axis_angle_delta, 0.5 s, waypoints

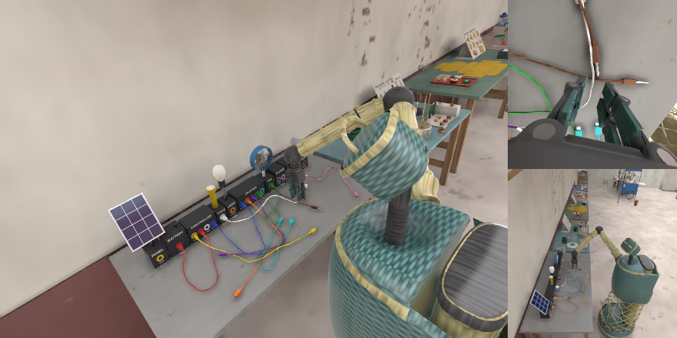R 660 -316 71, -3 -2 -100, -100 -5 3, 30. Base. Camera -153 532 976, 68 -51 -52, -66 -74 -14

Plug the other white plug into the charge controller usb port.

position: -0.4 0.3 -0.7; rotation: 0.29 -0.06 -0.96 1.3; gripper: 2.0
